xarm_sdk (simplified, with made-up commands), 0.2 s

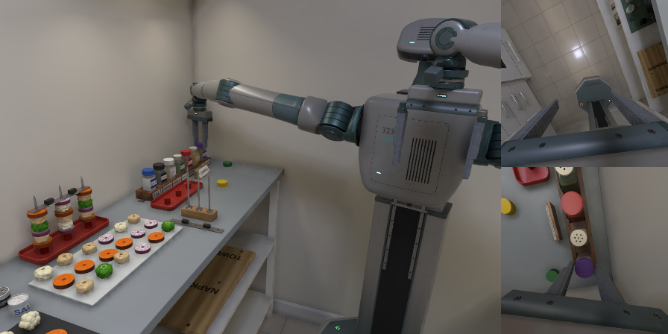R -21 -971 110, 0 0 -100, -5 -100 0, 51. L 349 94 329, 0 0 -100, 0 -100 0, 128. Base. Camera 1161 208 563, -76 -56 -32, -60 80 2
right.set_servo_cartesian([-20.9, -970.7, 109.5, -179.8, 0.0, -2.6])
right.set_gripper_position(337)
left.set_servo_cartesian([349.2, 94.3, 329.2, -180.0, 0.1, 0.0])
left.set_gripper_position(850)
base.move(0.0, 0.0, 0.0)

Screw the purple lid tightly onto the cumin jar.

right.set_servo_cartesian([-20.9, -970.8, 109.1, -180.2, 0.1, -1.1])
right.set_gripper_position(257)
left.set_servo_cartesian([349.2, 94.1, 329.2, -180.0, 0.1, 0.0])
